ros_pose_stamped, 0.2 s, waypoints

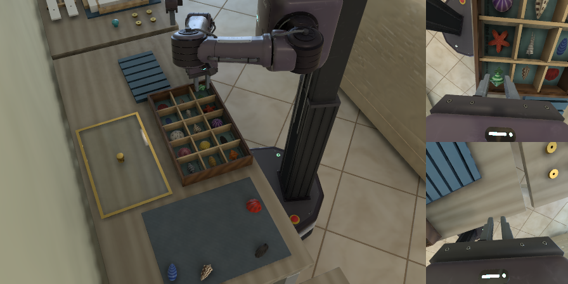R 410 -423 132, 0 0 -100, 0 -100 0, 16. L 318 -92 65, 0 0 -100, 97 25 0, 32. Base. Camera 403 1069 1198, -7 -62 -79, -99 10 0
right_pose: {position: {x: 0.4098, y: -0.4235, z: 0.1321}, orientation: {x: -1.000, y: 0.001, z: -0.001, w: 0.001}}
right_gripper: {position: 0.0160}
left_pose: {position: {x: 0.3183, y: -0.0923, z: 0.0654}, orientation: {x: 0.612, y: 0.791, z: 0.003, w: 0.000}}
left_gripper: {position: 0.0317}
base: {forward: 0.0000, left: 0.0000, turn_left: 0.000}

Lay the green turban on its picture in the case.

right_pose: {position: {x: 0.4099, y: -0.4232, z: 0.1321}, orientation: {x: -1.000, y: 0.001, z: -0.004, w: 0.000}}
left_pose: {position: {x: 0.3173, y: -0.0921, z: 0.0486}, orientation: {x: 0.612, y: 0.791, z: 0.000, w: -0.003}}
left_gripper: {position: 0.0277}
base: {forward: -0.0001, left: 0.0000, turn_left: 0.000}
